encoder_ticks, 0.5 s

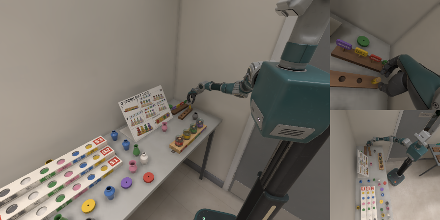R joints -13 54 23 56 54 -40 6, 341 -729 96, 1 1 -100, 70 -71 0, 20, tips 15 29 124, 24 64 125, 6 64 125, -10 40 66, -22 39 59. Torso joints 912. Base. Camera 349 553 780, 15 -84 -53, -98 -19 3
1903,2661,2312,2683,2658,1598,2111,20,15,29,124,24,64,125,6,64,125,-10,40,66,-22,39,59,912,0,0,2048

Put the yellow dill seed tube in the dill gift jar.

1950,2644,2281,2625,2664,1631,2071,22,15,28,124,24,65,125,7,66,125,-10,40,66,-21,39,59,912,0,0,2048
